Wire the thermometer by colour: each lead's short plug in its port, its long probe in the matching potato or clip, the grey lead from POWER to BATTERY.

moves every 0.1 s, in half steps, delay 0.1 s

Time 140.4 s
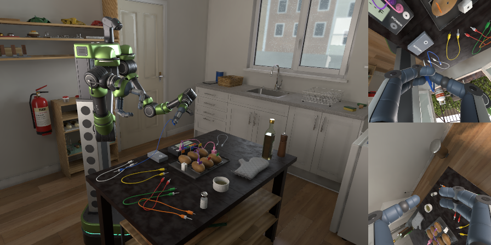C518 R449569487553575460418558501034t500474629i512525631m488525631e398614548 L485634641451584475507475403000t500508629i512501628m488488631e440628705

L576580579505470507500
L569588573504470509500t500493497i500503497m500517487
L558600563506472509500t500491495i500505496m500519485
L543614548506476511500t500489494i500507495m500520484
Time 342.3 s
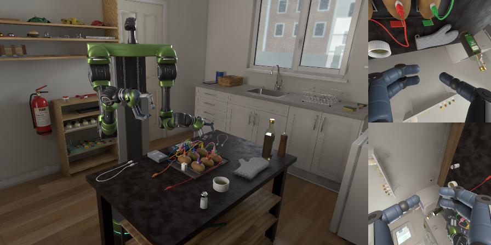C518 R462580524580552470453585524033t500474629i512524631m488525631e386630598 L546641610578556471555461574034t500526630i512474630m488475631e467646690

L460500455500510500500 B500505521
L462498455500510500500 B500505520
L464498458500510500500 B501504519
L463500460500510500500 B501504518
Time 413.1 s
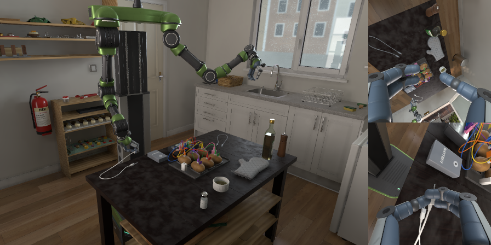C518 R423677621556580521580453464000t500494627i512500626m488513631e367586668 L623562678498593464528466410035t500527629i512475631m488475631e545560707

R558494526493542494500
R557496528497542493500t500515489i500492494m500477484
R558498526503544495500t500515490
R554498525507544495500
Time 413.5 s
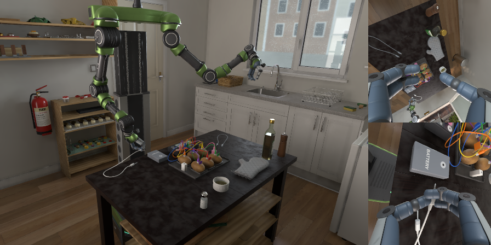C518 R434676625561579502568449448000t500494627i512499626m488513631e355584666 L623562678498593464528466410035t500527629i512475631m488475631e545560707

R552498523511544496500
R548498522513544497500
R547496520515544497500
R543496519517544497500t500513492i500493495m500478484
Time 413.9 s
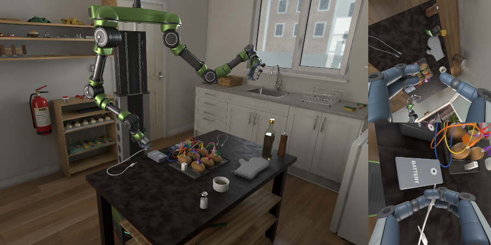C518 R443675629561578490551452429000t500494627i512499626m488513631e349584658 L623562678498593465528466410035t500527629i512475631m488475631e545560707

R541496517518542500500t500511494i500495497m500479486
R539498518520540500500t500508497i500497499m500481488
R537498518520540500500t500504500i500500499m500484490
R536498516522540502500i500501500m500485490
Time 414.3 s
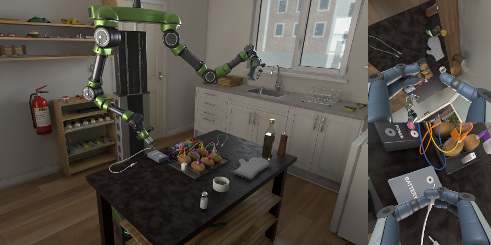C518 R451675632558580484530460413000t500494628i512499627m488513631e350585651 L623562678498593464528466410035t500527629i512475631m488475631e545560707

R534496515522540502500i500500499
R532496513522540502500
R532496513522540502500
R530498512524540505500
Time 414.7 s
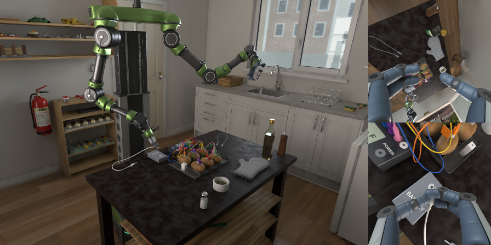C518 R457675634552583480508473404000t500493629i512501628m488513631e353587647 L623562678498593464528466410035t500527629i512475631m488475631e545560707

R530498514524538505500
R530498512525538505500
R528498512525536505500
R526496512525538505500
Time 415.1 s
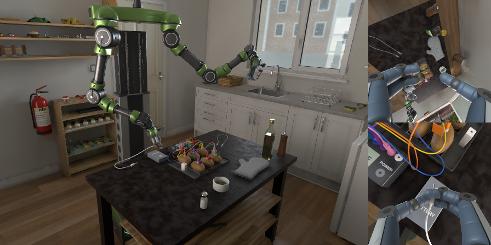C518 R463674637543588482483489402000t500493629i512501628m488513631e358589644 L623562678498593464528466410035t500527629i512475631m488475631e545560707

R524498511525536505500
R526498512525536505500
R526498512525536505500
R524498511527536508500
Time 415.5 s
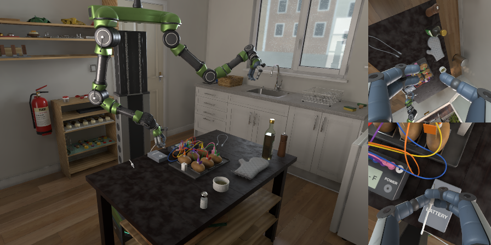C518 R467674639537592486464501407000t500493629i512501628m488513631e361590643 L623562678498593464528466410035t500527629i512475631m488475631e545560707

R524498511527536508500
R525498509527536508500
R522498511527536508500
R522498511527536506500m500484489
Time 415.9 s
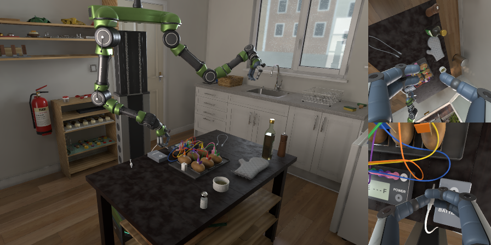C518 R472674641530595495442514420000t500493629i512501628m488513631e366591642 L623562678498593464528466410035t500527629i512475631m488475631e545560707

R522498511529534508500
R522500511529534508500
R523498509529534508500
R520500510529534508500
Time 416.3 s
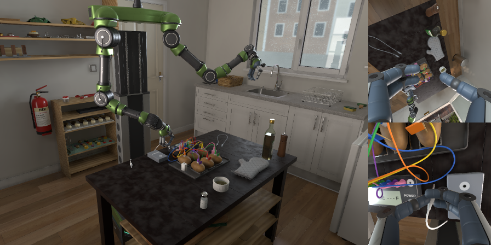C518 R476674643525597505427523435000t500493629i512501628m488513631e370591641 L623562678498593464528466410035t500527629i512475631m488475631e545560707

R522498511529534508500
R522498511531532508500
R520498510531532510500
R520498510531532510500
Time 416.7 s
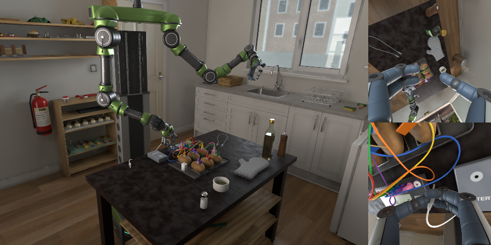C518 R480674645522596518415528456000t500493629i512501628m488513631e374592641 L623562678498593464528466410035t500527629i512475631m488475631e545561707

R520500510531532510500
R520500510531532508500
R520500510531532508500
R520500510532532511500
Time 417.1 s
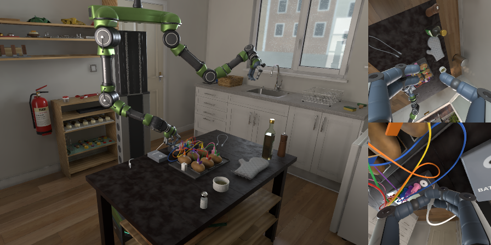C518 R484674647521592532406529479000t500493629i512501628m488513631e378592640 L623562678498593464528466410035t500527629i512475631m488475631e545561707

R520498512532530511500
R520498510532530511500
R516498511532528511500
R516498510532526511500
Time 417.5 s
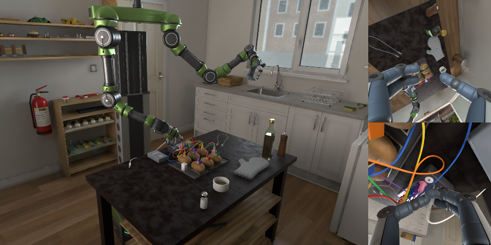C518 R488674649522586546403524502000t500493629i512501628m488513631e382592640 L623562678498593464528466410035t500527629i512475631m488475631e545561707

R514498509529522510500
R509500506525516509500
R505500503515510507500
R500500502507504504500
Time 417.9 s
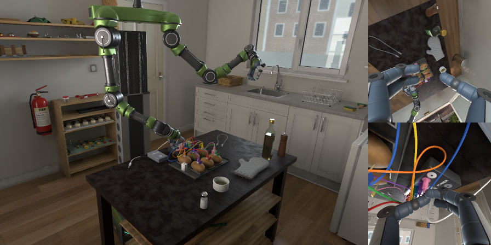C518 R491674651523579557403516518000t500493629i512501628m488513631e385592639 L623562678498593464528466410035t500527629i512475631m488475631e545561707

hold
hold
hold
R498498500
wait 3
